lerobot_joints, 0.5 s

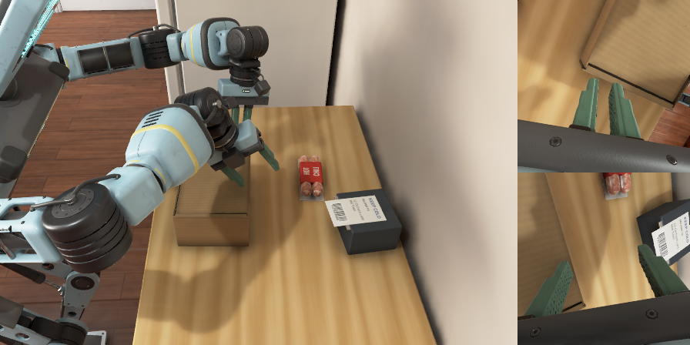R joints 141 21 -96 91 79 -72 -18, 634 -45 952, 51 12 -85, 86 -1 51, 74. L joints 122 23 -67 71 96 -104 -28, 600 119 939, -10 -25 -96, -97 -19 16, 14. Torso joints 297. Base. Camera 602 -808 1623, 4 75 -66, 100 -4 0
{"right_j1.pos": 141.2, "right_j2.pos": 21.4, "right_j3.pos": -96.5, "right_j4.pos": 91.0, "right_j5.pos": 79.1, "right_j6.pos": -72.3, "right_j7.pos": -18.2, "right_grip.pos": 67, "left_j1.pos": 122.5, "left_j2.pos": 23.1, "left_j3.pos": -66.7, "left_j4.pos": 70.7, "left_j5.pos": 95.7, "left_j6.pos": -104.0, "left_j7.pos": -27.6, "left_grip.pos": 13, "t1.pos": 296.8, "forward.pos": 0.0, "left.pos": 0.0, "turn_left.pos": 0.0}

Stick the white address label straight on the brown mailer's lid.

{"right_j1.pos": 134.3, "right_j2.pos": 25.1, "right_j3.pos": -102.9, "right_j4.pos": 89.0, "right_j5.pos": 46.1, "right_j6.pos": -56.6, "right_j7.pos": -12.5, "right_grip.pos": 67, "left_j1.pos": 123.4, "left_j2.pos": 26.9, "left_j3.pos": -67.4, "left_j4.pos": 81.2, "left_j5.pos": 90.6, "left_j6.pos": -103.3, "left_j7.pos": -38.1, "left_grip.pos": 13, "t1.pos": 297.6, "forward.pos": 0.2, "left.pos": 0.1, "turn_left.pos": 0.0}
